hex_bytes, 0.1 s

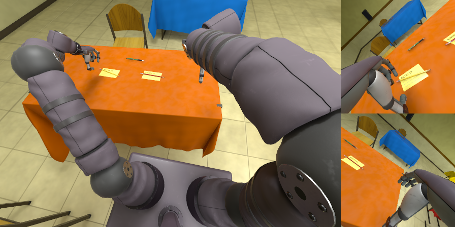R 137 420 476, 0 100 0, 19 0 98, 114, tips 15 -24 137, 21 109 141, 4 109 141, -13 110 136, -28 111 118. L -460 592 701, 0 100 0, -19 0 -98, 33, tips 15 -8 126, 15 -76 127, 7 -35 80, -9 -32 70, -22 -32 63. Camera 697, 0 86 52, 100 0 0

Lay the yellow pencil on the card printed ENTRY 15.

done
